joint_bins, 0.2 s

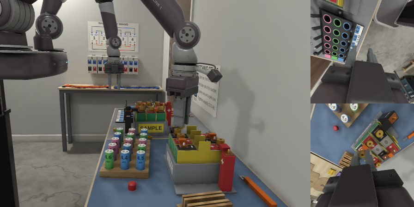R joints 16 48 24 66 1 43 -156, 531 -322 175, 0 1 -100, 65 76 1, 20. L joints 17 15 43 110 1 12 -100, 337 269 179, 0 0 -100, -99 -12 0, 34. Torso joints 829. Base. Camera 364 -890 349, 16 96 -21, 99 -15 3

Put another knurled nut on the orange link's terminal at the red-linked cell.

131 138 124 119 127 132 122 0 128 128 128 128 128 128 128 92 128 128 128 128
